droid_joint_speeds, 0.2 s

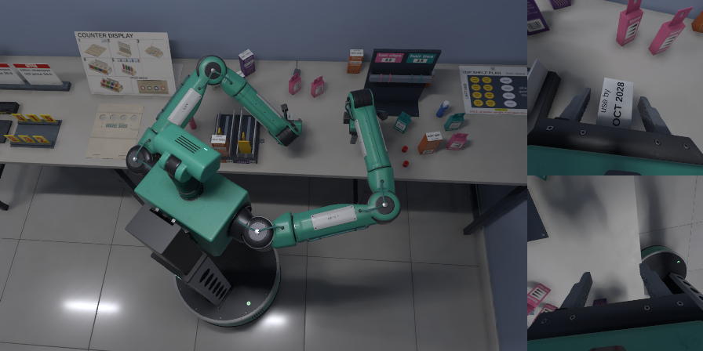R joints 102 49 -89 93 -82 100 -75, 619 -303 224, -1 -1 -100, -87 -49 1, 76. L joints 113 -5 -125 99 -107 81 -45, 597 -27 92, 62 36 -70, 49 -87 -1, 76. Torso joints 603. Base. Camera -192 -544 1658, 30 27 -91, 56 -83 -6

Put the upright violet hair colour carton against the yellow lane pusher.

[0.00, 0.00, 0.00, 0.00, 0.00, 0.00, 0.00, 0.31, 0.05, 0.03, 0.04, 0.02, 0.04, 0.02, -0.04, 0.30, 0.000, 0.000, 0.000, 0.00]
